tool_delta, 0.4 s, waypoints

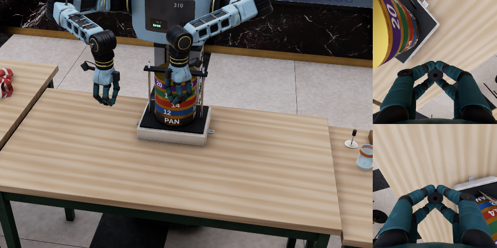R -248 934 1431, 0 100 -1, 41 1 91, 2, tips 19 -7 130, 19 11 130, -19 6 131, -19 -6 130. L -4 902 1404, -1 100 -1, 57 0 -82, 0, tips 19 8 130, 19 -6 130, -19 -8 130, -19 10 130. Base. Camera 1145, 2 58 81, 100 -3 0

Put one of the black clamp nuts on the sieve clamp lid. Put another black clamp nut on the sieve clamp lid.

R467594423499500442498t499507497i500489495m500487493r500512494 L610458442500502443500t500493497i500512494m500511495r500488495 B500500500
